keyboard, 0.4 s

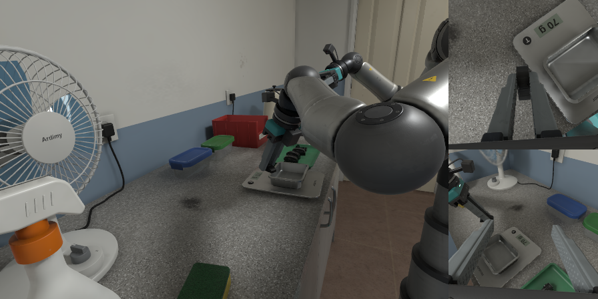R 238 82 792, -86 35 -37, -35 12 93, 80. L 94 235 586, -25 88 40, 84 0 54, 16. Camera 341, -2 30 95, 100 7 0

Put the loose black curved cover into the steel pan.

L> d53 f7 w58 q1 x5
